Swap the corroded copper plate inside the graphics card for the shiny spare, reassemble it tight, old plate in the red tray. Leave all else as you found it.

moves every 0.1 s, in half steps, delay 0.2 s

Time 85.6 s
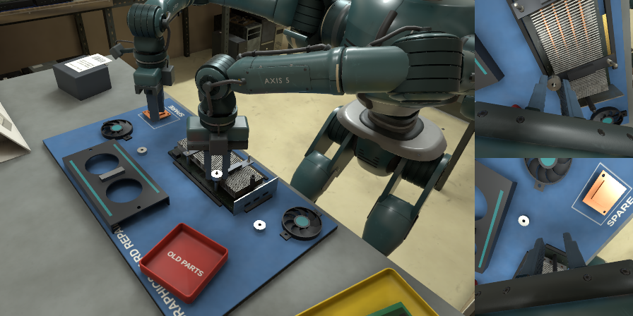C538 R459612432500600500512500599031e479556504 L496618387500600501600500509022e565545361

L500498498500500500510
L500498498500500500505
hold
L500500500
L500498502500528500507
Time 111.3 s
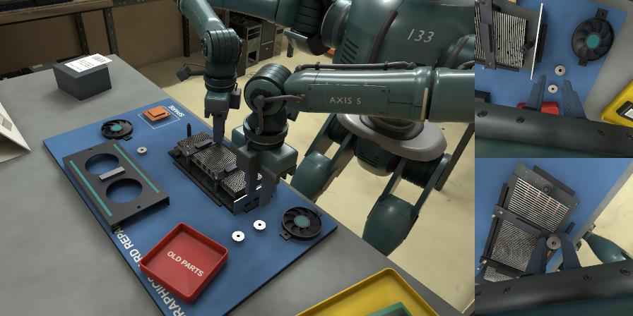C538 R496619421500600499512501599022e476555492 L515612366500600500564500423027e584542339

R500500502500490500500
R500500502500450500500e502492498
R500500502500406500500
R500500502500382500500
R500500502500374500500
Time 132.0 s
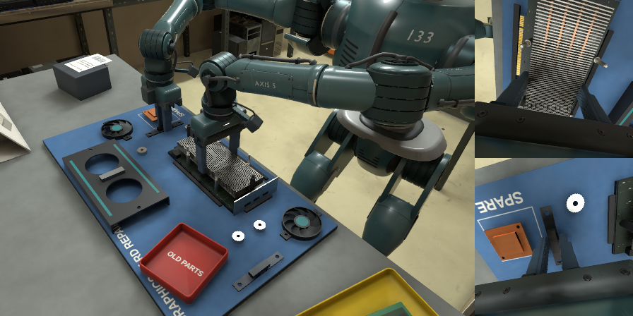C538 R461629444500600500564500424019e483563514 L496624404499600501423500436076e560556365

R508454492500500500540 L506420494
R520438478500500500536 L530432470e528458462
R538426460e490472474 L557456443e545460432
R553430439 L577480421e565472409
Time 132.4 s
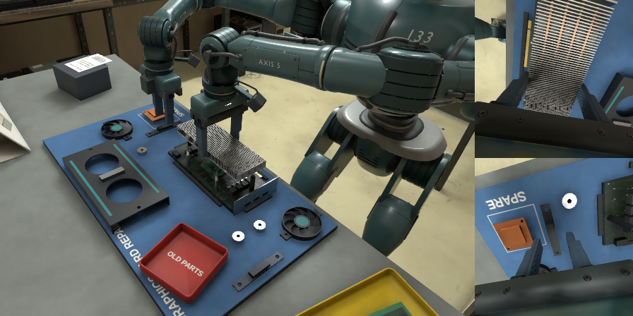C538 R462620443500600500564500423044e483561515 L497610404499600501423500436076e562551365

R565446427 L587492413e577484405
R573468421 L591502411500500498500e583492411
R577482417500500500500 L591506411e589494419
R577498413 L591508409e595500425
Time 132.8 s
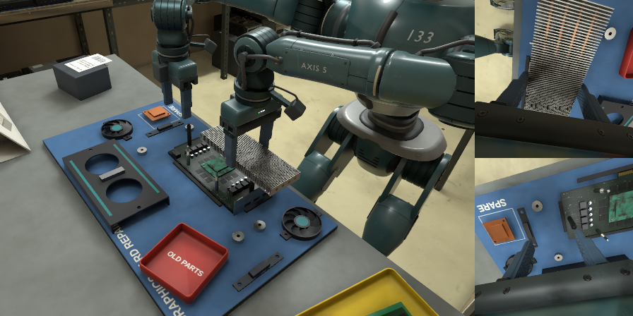C538 R473607430500600500564500423066e479556506 L513606387499600501423500436076e574545347

R573510417 L589508411e597504435
R567522425500500500500 L581508419e593506447
R555528439 L569504433e582506461
R538526460 L550502453e556502477
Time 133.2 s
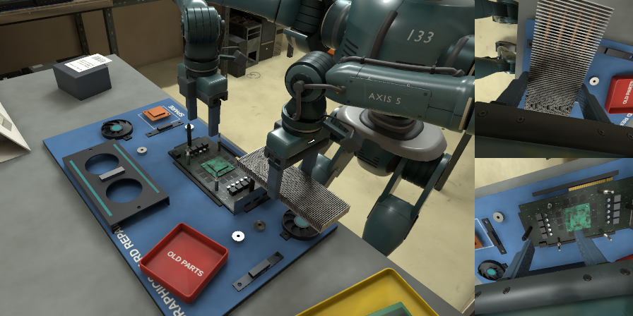C538 R487607414500600500564500423066e476551488 L529608370499600501423500436076e594545331

R522520476 L530500470
R510510490 L514498486
hold
hold
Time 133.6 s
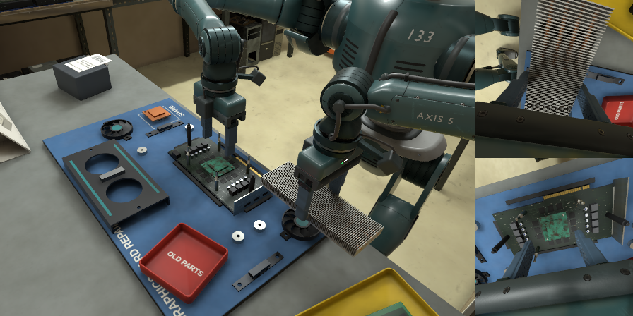C538 R496612404500600500564500423066e475551475 L541609359499600500423500436076e608545325

hold
hold
R498510500
R498520498
R498534498
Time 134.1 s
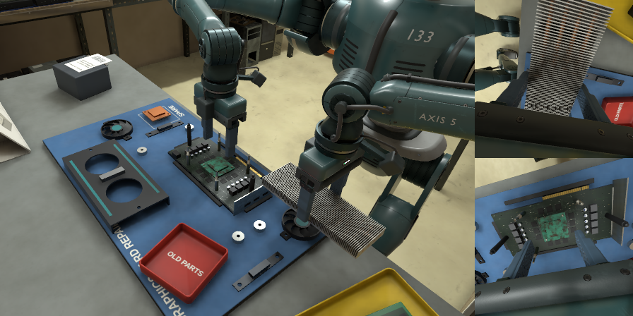C538 R496612404500600500564500423066e475552475 L541609358499600500423500436076e608546325

R500542500
R500546500
R500544500
R500536500
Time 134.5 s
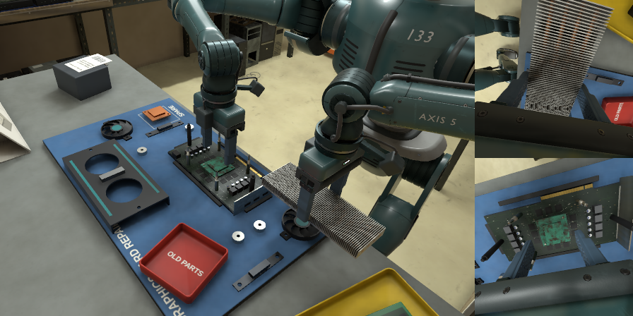C538 R496618403500600500564500423066e475555475 L541609358499600500423500436076e608546325

R500526500
R500514500
R500504500
hold
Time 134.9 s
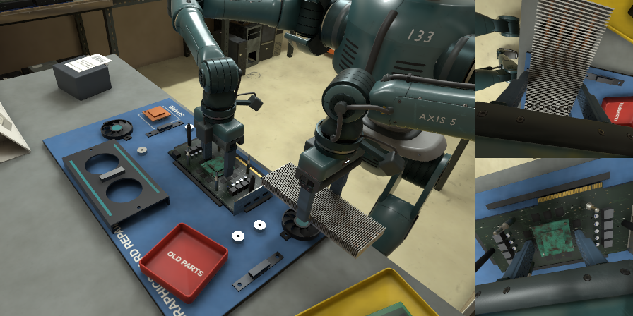C538 R496627403500600500564500424066e474558474 L541609359499600500423500436076e608546325

R500500500498500500460
R500500500498500500460
R500498500500500500460
R500498500500500500460
R500498500500500500490
